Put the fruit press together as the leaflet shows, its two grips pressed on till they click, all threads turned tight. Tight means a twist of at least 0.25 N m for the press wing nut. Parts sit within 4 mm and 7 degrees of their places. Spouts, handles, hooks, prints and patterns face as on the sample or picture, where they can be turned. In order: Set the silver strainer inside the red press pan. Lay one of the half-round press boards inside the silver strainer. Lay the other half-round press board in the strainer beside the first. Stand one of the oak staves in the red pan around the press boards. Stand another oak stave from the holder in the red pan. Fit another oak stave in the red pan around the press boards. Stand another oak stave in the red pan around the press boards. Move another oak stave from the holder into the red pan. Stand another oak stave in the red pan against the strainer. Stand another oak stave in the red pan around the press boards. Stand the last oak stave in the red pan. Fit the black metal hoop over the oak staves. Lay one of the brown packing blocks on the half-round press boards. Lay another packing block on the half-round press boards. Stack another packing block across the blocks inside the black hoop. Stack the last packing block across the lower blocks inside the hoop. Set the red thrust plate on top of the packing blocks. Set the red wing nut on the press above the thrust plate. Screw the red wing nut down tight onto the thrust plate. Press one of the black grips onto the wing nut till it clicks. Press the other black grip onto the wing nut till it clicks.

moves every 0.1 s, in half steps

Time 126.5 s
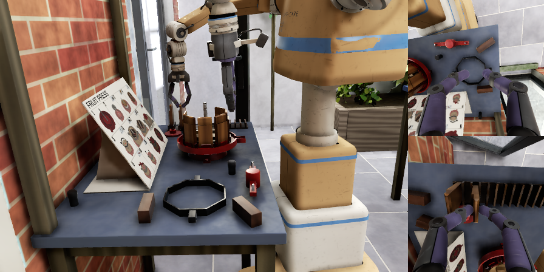C519 R469582602500600500600500495007t500488646i500512647e516484612 L511541427508599507485508401022t500519646i500481646e536448382

Rt500501500i500498499
Rt500505497i500490495
Rt500511495i500482491
Rt500515493i500478489
R505496496
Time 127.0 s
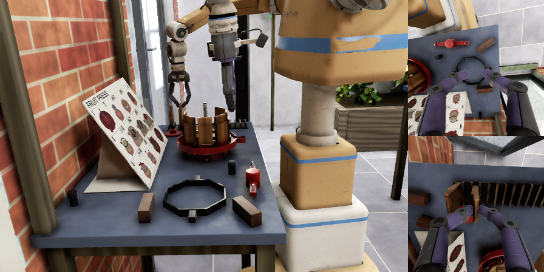C519 R469582602500600500600500495003t500489645i500509646e516484612 L511541427508599507485508401022t500519646i500481646e536449382

hold
hold
hold
R502482499
R502466499
R503446497
